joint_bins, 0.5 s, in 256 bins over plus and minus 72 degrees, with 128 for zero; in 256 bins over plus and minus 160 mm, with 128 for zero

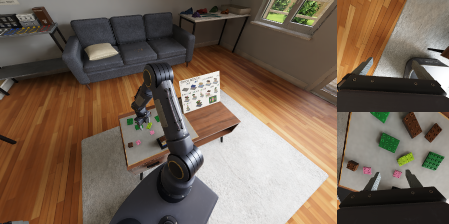R joints 6 44 -11 101 -23 34 0, 466 -291 526, 0 0 -100, 10 -99 0, 70. L joints 27 29 -5 97 -21 46 -17, 421 437 597, 0 0 -100, 0 -100 0, 110. Torso joints 228. Base. Head -49 50. Camera 23 -57 1245, 42 -48 -77, -75 -66 0

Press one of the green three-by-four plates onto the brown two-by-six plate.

122 150 122 99 144 135 163 163 128 128 128 128 128 128 128 255 128 128 128 128 128 128
